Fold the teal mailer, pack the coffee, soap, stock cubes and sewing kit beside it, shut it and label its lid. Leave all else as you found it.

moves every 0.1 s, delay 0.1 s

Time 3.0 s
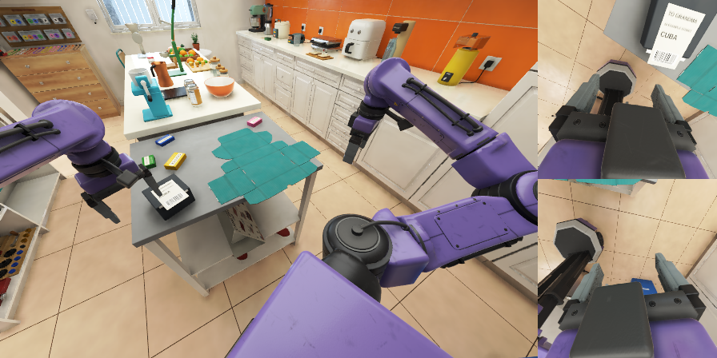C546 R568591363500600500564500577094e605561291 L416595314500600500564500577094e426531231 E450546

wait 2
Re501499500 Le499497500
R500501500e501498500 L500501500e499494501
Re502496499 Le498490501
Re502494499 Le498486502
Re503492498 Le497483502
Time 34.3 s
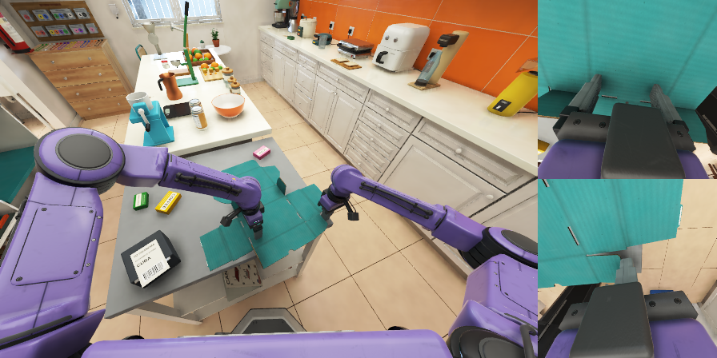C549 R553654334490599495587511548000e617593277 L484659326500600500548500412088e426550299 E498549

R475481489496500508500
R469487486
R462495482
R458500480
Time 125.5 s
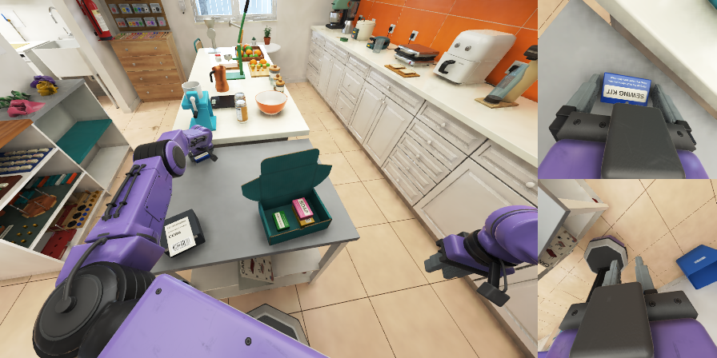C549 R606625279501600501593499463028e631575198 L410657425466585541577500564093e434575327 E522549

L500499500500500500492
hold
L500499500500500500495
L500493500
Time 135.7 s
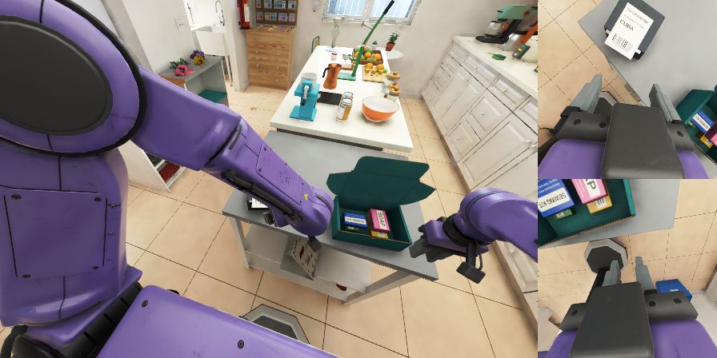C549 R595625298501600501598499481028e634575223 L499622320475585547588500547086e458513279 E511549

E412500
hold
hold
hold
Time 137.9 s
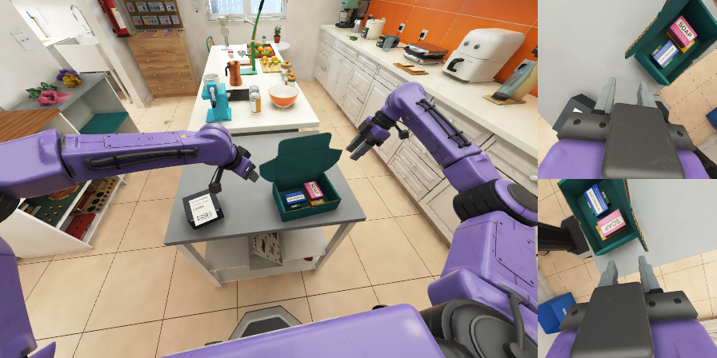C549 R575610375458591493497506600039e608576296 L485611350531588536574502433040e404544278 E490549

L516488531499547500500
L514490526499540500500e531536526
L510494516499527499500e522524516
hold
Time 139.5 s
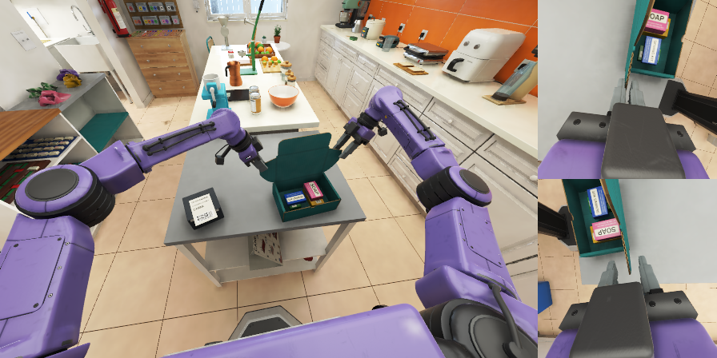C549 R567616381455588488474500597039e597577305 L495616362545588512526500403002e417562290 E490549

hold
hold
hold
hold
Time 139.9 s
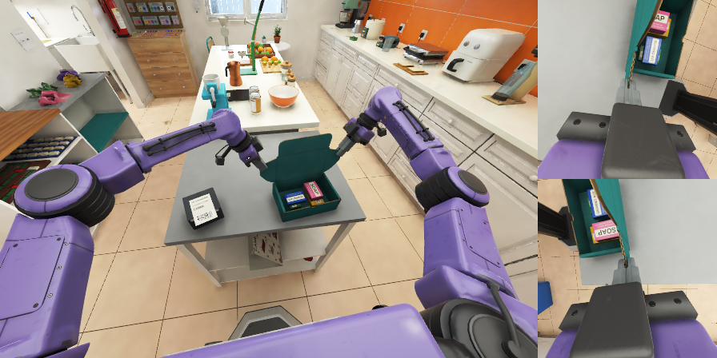C549 R567617381455588488474500597002e596578305 L495616362545588513526500404002e417562290 E490549

Le500504501
R500500499500500500500 Le498515502
Le497526503
Le497535503
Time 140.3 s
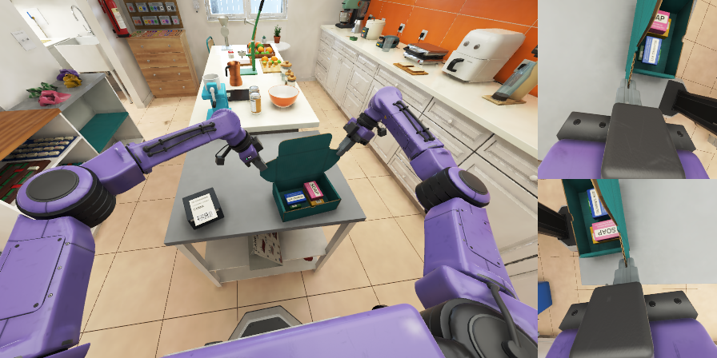C549 R567616381455588488474500597002e597578305 L495616362545588513526500404002e417563290 E490549

L501501500e499540503
Le503542501
Le506545501
Le509544500
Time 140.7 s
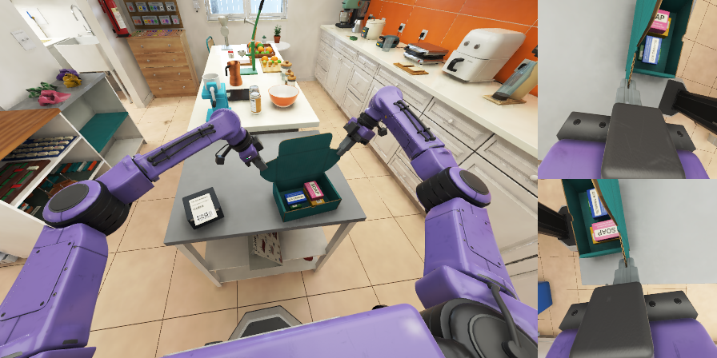C549 R567616381455588488474500597002e597578305 L495616362545589512526500403002e416573291 E490549

L500501500e512543499
R499500499500502500500 L500501500500498499500e510535498
R500500498500506500500 L501501498500494499500e502521497
R500500495500513500500 L502502495500487499500
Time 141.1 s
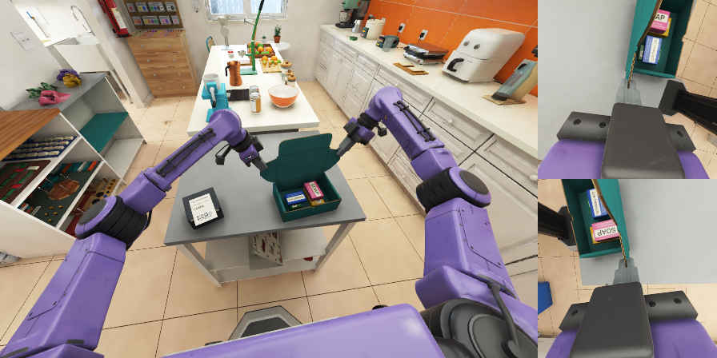C549 R567616381455588488475500597002e597578305 L495616362545589512527500404002e419586291 E490549

R501501491500522500500 L504502492500478499500
R500501487500530500500e542507466 L506502489500470499500e483500494
R500501484500536500500 L508502487500463499500e486497496
R498501483500540500500 L510502487500460499500e491494498
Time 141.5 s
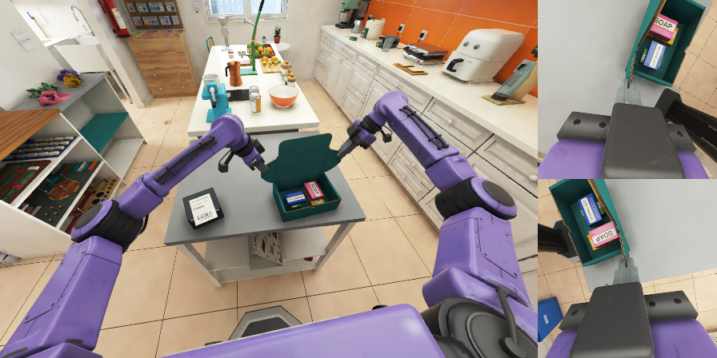C549 R568617378453588502503499600002e609580296 L496616359540588525552500415002e415588290 E490549

R496501483500542500500 L512502487500458500500e500489502
R494501483499542500500 L513502489499457500500e508485505
R492501484499542500500 L515502490499457500500e517482508
R490501485499541500500 L516502492499457500500e526481510
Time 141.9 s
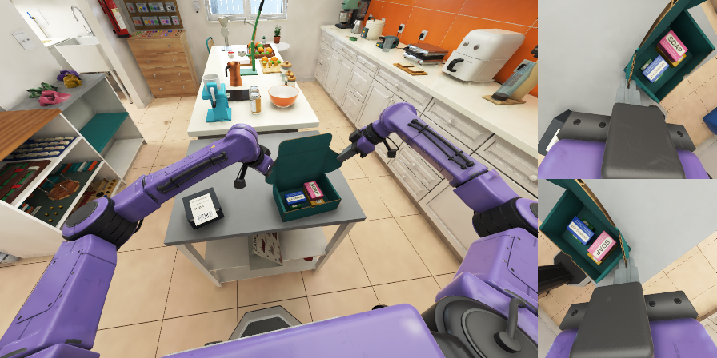C549 R567617374457588520541499591002e618579286 L499616356528588539581501441002e414585290 E490549

R488501486499541500500 L516502494499457500500
R487501487499541500500 L517502496499458500500
R485501488499541501500 L517502498499458500500e544478509
R485501490499540501500 L517502500500459500500e547481507
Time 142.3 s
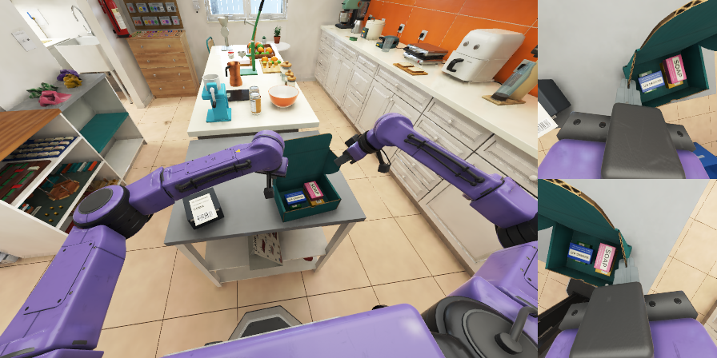C549 R563617370470588537577499564002e623578279 L504616353508588546598500483002e422579293 E490549

R484501492499538500500 L516502502500460499500
R487502493501532501500 L514503501502467500500
R490503493505523502500 L511505498506477500500
R496507490511512504500 L507508493513488502500
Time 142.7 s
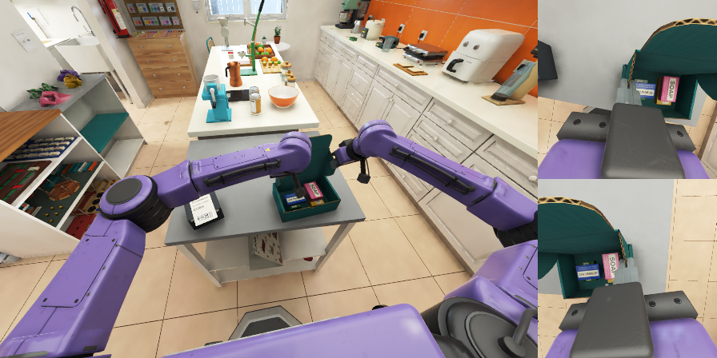C549 R559617367486587547596500528002e622577279 L509617353489588546597501523002e437573295 E490549

R502512485518503506500 L505512486520497504500e501499500
R506516481524497506500 L504517481525502507500e498502500
R509519479528494506500 L504520478529506509500e499503500
R509521480529494505500e513496460 L503521479529506510500e504509500
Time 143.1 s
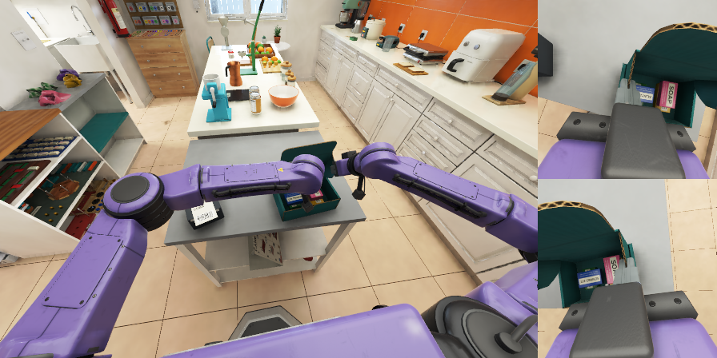C549 R560620362484575565597500523002e627576270 L511620349482576563596500528002e440571295 E490549

R507521483527494505500e508496468 L503521482528505510500e509513500
R504518485521495504500e506494471 L502518486523503507500
hold
hold
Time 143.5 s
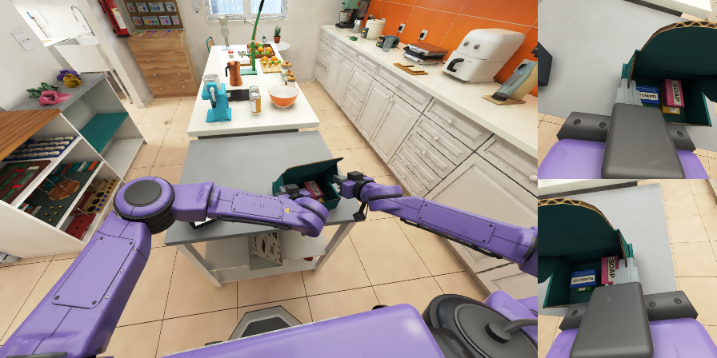C549 R562626357477552582596498528002e631575255 L512626344480554582597502523002e441574294 E490549

R499502497501499500500 L500502498
hold
hold
hold
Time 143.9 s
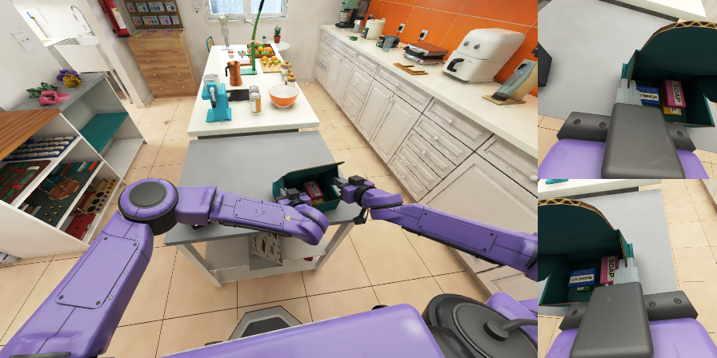C549 R562627356476549584596498529002e631574253 L512627343479550584597502523002e443575294 E490549

hold
R499500500499500500522
hold
hold
R500500500
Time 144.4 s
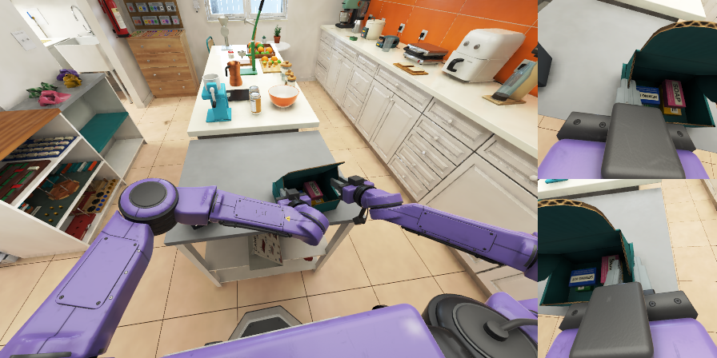C549 R562627356476550583596498529024e631574253 L512627343479550584597502523002e443575294 E490549

R505496491496499498500
R513488475490497495500
R520475464488492490500
R523460463491483485500e498465447
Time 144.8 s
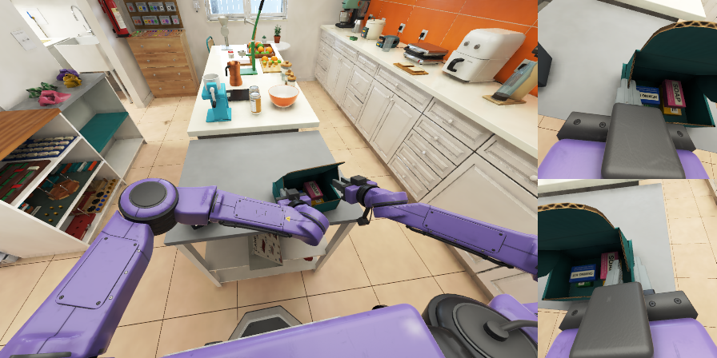C549 R565624351476557579595496531024e632571247 L512627343479550584597502523002e443575294 E490549

R519449471495475482526
R514443481497470480500
R502443491496466477500
R490447501493463474500
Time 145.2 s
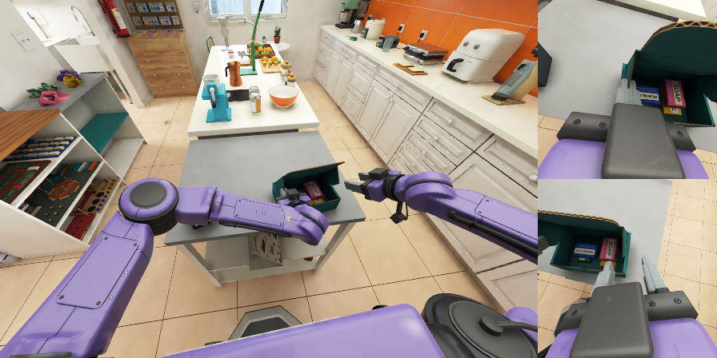C549 R570611344470565570584483552050e631563236 L512627343479550584597502523002e443575295 E490549

R479452508490461471500e503526563
R472455513488460470500
R467460517488460470530
R463466520488462470500
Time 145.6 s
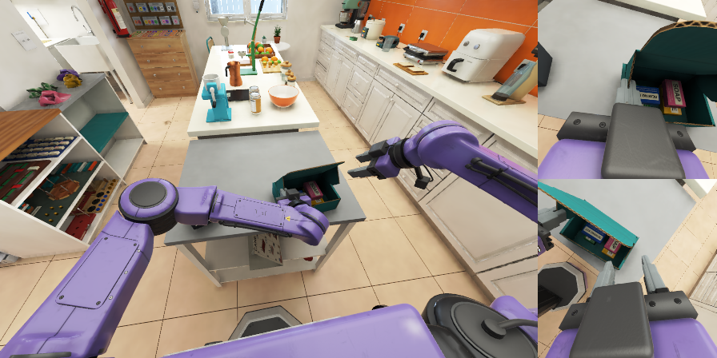C549 R564596346468581549549470582050e631567249 L512627343479550584597502523002e443575294 E490549

R457476524490465471500e455512607 Le500500501
R450487529491469473500
R445495532492472475500
R442500533492473476500
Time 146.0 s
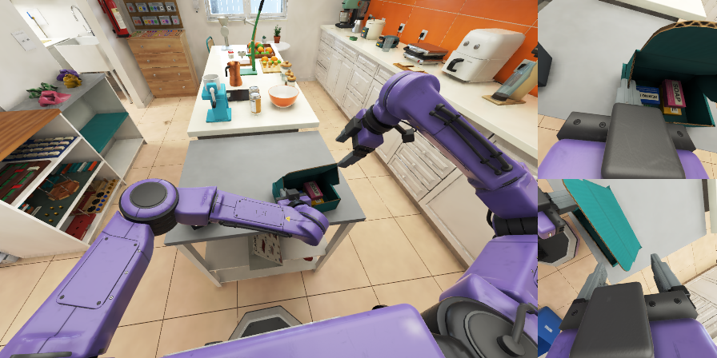C549 R550590354480594527502473596080e616574288 L512627343479550584597502523002e443576294 E490549

R446510527493477480500
R455524517495482484500
R469532503498489490500e473510520
R485532490
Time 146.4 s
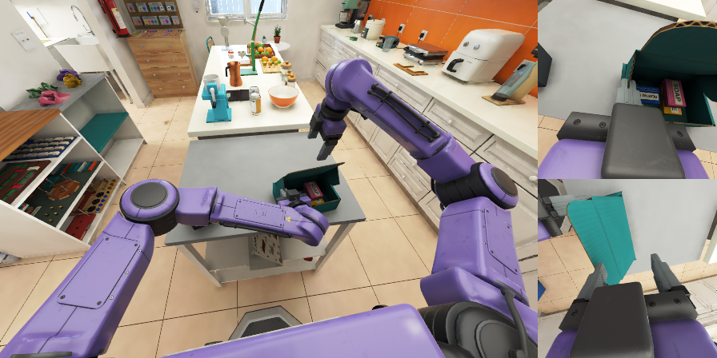C549 R535595361494598517477482596080e600572303 L512627343480550584597502522002e443576294 E490549

R497527482500498498500
R503523481
R504523483 L500500500500500500500
R503524488
